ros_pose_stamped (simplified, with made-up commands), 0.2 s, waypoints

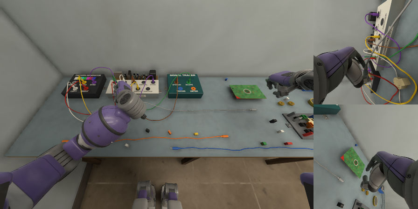R 481 -546 957, 0 -47 -88, 100 0 0, 7, tips 17 31 107, 18 63 108, 6 43 74, -10 40 66. L 481 200 930, 20 77 -61, -98 16 -12, 2, tips 17 -35 106, 19 -57 108, 6 -45 63, -10 -43 57. Base. Head 0 55. Camera 150 -1 1325, 57 0 -82, 0 -100 0
right_pose: {position: {x: 0.4813, y: -0.5459, z: 0.9567}, orientation: {x: 0.685, y: 0.687, z: -0.171, w: 0.173}}
right_gripper: {position: 0.0074}
right_thumb: {thumb_x: 0.0175, thumb_y: 0.0310, thumb_z: 0.1068}
right_index: {index_x: 0.0178, index_y: 0.0634, index_z: 0.1079}
right_middle: {middle_x: 0.0062, middle_y: 0.0433, middle_z: 0.0741}
right_ring: {ring_x: -0.0101, ring_y: 0.0404, ring_z: 0.0656}
left_pose: {position: {x: 0.4805, y: 0.2000, z: 0.9300}, orientation: {x: -0.602, y: 0.666, z: 0.242, w: 0.369}}
left_gripper: {position: 0.0015}
left_thumb: {thumb_x: 0.0172, thumb_y: -0.0345, thumb_z: 0.1064}
left_index: {index_x: 0.0187, index_y: -0.0570, index_z: 0.1080}
left_middle: {middle_x: 0.0062, middle_y: -0.0451, middle_z: 0.0633}
left_ring: {ring_x: -0.0104, ring_y: -0.0429, ring_z: 0.0567}
base: {forward: 0.0000, left: 0.0000, turn_left: 0.000}
head: {pan: 0.001, tilt: 0.960}

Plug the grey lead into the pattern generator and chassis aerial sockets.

right_pose: {position: {x: 0.4814, y: -0.5451, z: 0.9571}, orientation: {x: 0.686, y: 0.686, z: -0.172, w: 0.173}}
right_gripper: {position: 0.0073}
right_thumb: {thumb_x: 0.0174, thumb_y: 0.0309, thumb_z: 0.1068}
right_index: {index_x: 0.0176, index_y: 0.0635, index_z: 0.1078}
right_middle: {middle_x: 0.0061, middle_y: 0.0436, middle_z: 0.0741}
right_ring: {ring_x: -0.0101, ring_y: 0.0403, ring_z: 0.0655}
left_pose: {position: {x: 0.4805, y: 0.2007, z: 0.9298}, orientation: {x: -0.602, y: 0.666, z: 0.242, w: 0.368}}
left_gripper: {position: 0.0003}
left_thumb: {thumb_x: 0.0176, thumb_y: -0.0386, thumb_z: 0.1044}
left_index: {index_x: 0.0194, index_y: -0.0531, index_z: 0.1059}
left_middle: {middle_x: 0.0062, middle_y: -0.0444, middle_z: 0.0629}
base: {forward: -0.0001, left: 0.0309, turn_left: 0.000}
